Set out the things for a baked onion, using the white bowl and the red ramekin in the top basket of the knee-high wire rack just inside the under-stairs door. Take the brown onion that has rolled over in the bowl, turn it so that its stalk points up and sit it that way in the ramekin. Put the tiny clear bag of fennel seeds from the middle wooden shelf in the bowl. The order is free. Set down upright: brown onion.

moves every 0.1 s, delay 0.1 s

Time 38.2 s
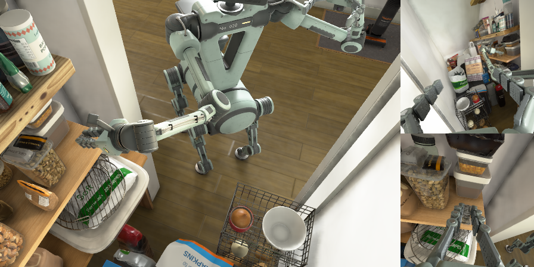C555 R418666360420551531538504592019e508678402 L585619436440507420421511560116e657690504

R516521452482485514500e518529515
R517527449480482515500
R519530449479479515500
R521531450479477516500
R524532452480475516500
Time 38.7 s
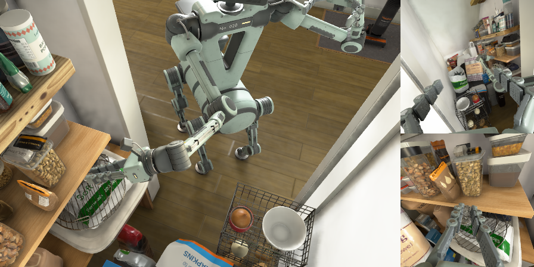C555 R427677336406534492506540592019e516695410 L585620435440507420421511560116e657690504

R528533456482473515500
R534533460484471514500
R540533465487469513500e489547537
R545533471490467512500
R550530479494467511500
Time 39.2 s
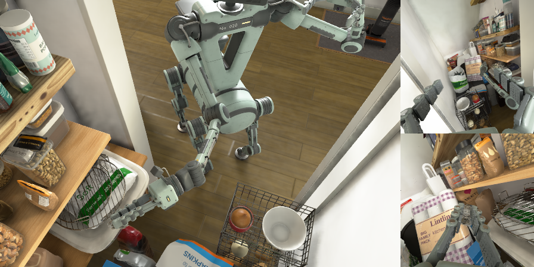C555 R444695313420499440451560563019e513723428 L585620435440507420421511560116e657690504

R552528485498469510500
R549523491501474508500e487522525
R544519496503478507500e474523520
R543516499506481507500e462523517
R546516501508481507500
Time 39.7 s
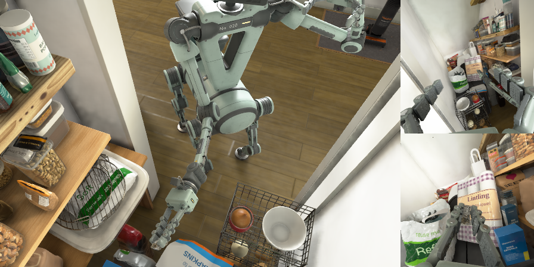C555 R471709305462487408418551526019e504738443 L585620435440507420421511560116e657690504

R552516505511481506500
R558518508515481507500
R561518512518482508500e460501494
R561517514519484507500
R560514516519486507500
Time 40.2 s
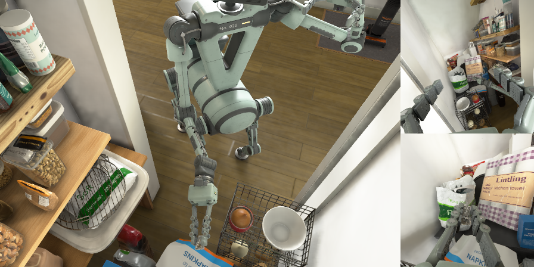C555 R500718309495507400407537507019e480745446 L585620435440507420421511560116e657690504

R559513517520488508500e504491481
R558512518521489508500e517488480
R558510520521489509500e525485479
R558510521521490509500e531483479
R557510521520491509500e535480479
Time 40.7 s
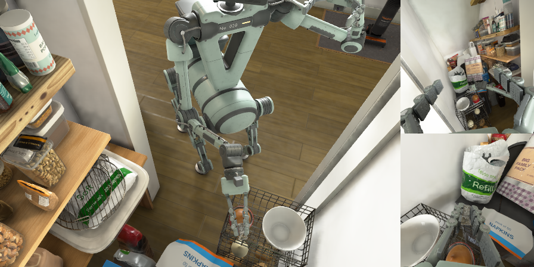C555 R532725319512544411403522498019e485739437 L585619435440507420421511560116e657690504

R555509520519492509500e537477481
R551508520518492508500e536475483
R540507517514493507500e530479487
R529505512510495505500
R518503507506497503500
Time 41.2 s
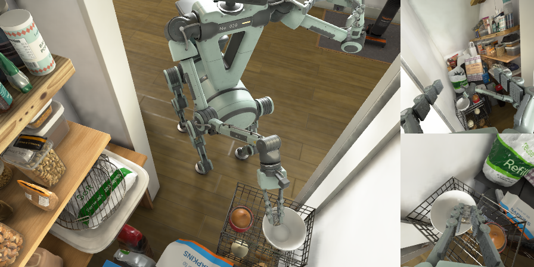C555 R560730330514573433401508489019e504728428 L585620435440507420421511560116e657690504

R511501504504498502500
R505501502
R503501501
R502501501501500500500
R502500501
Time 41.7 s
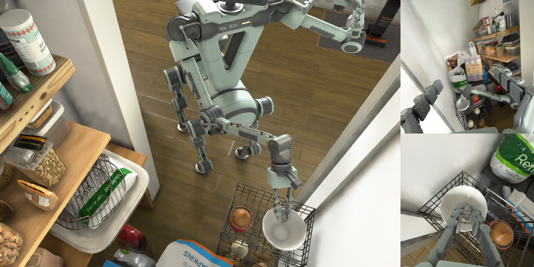C555 R566732332513578438401505486019e508724426 L585620435440507420421511560116e657690504

hold
hold
hold
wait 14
R502509497500500501500
R503519494500500502500
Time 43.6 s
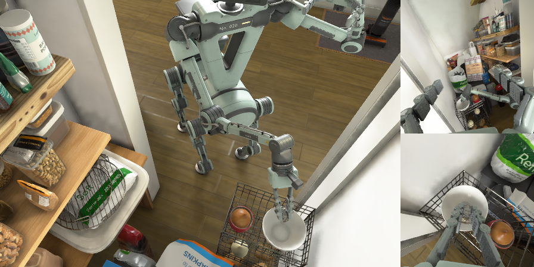C555 R566732332513578439401505486019e509724426 L585620435440507420421511560116e657690504

R504523492500501502500
R503522492
R503522493500501501500
R502523493500501502500
R503522493
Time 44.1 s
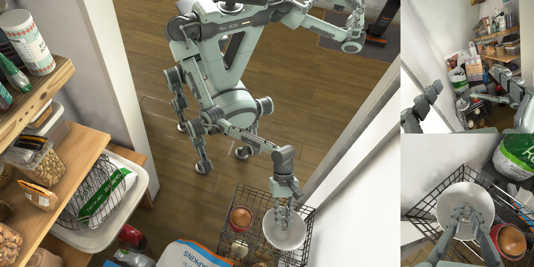C555 R568743328510579439401502488019e509723426 L585619436440507420421511560116e657690504

R503520494500500501500
R502515495
R501510496500500500500
R500506498
R500504499
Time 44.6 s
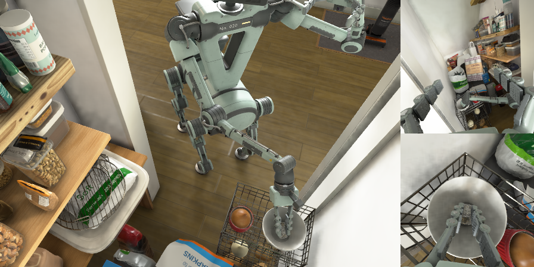C555 R569753325508579439401500488019e510722425 L585620435440507420421511560116e657690504

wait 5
R500500500500500500523
hold
hold
hold
hold
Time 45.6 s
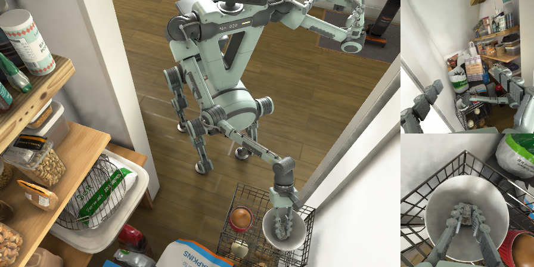C555 R569754325508579439401501488019e510722425 L585620435440507420421511560116e657690504

hold
hold
hold
hold
R500494502e503500503
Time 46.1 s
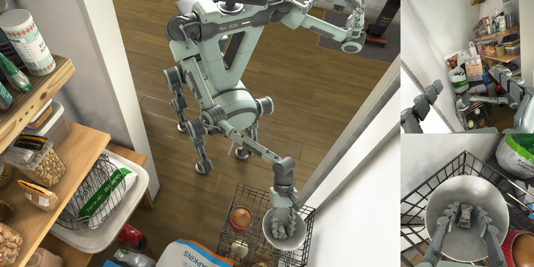C555 R569754325508579439401501488042e510722425 L585620435440507420421511560116e657690504

R499485505
R499474510
R498468514
R498465516
R498464517
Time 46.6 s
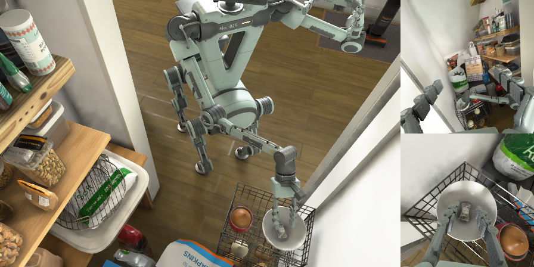C555 R569741330508579439401501488042e510723426 L585620435440507420421511560116e657690504

R498468515
R498473513
R499481509e506498501
R500488506e506498501
R500494504
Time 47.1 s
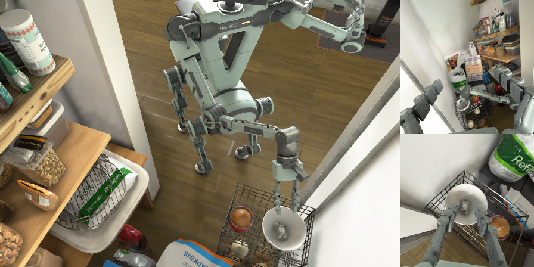C555 R568727337508579439401501488042e511722426 L585620436440507420421511560116e657690504

R500496502
hold
hold
hold
hold
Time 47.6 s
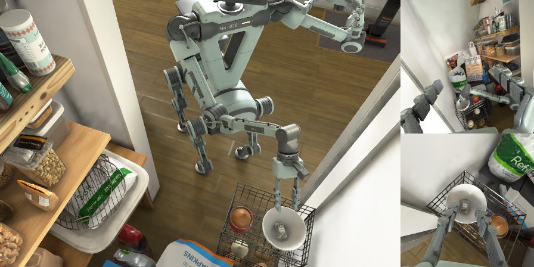C555 R568726338508579439401501488042e512722426 L585620435440507420421511560116e657690504

hold
hold
hold
hold
hold
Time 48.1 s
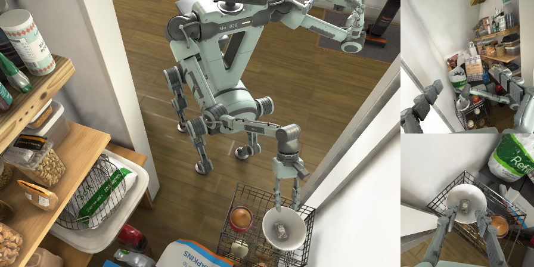C555 R568726338508579439401501488042e512722426 L585620435440507420421511560116e657690504

done
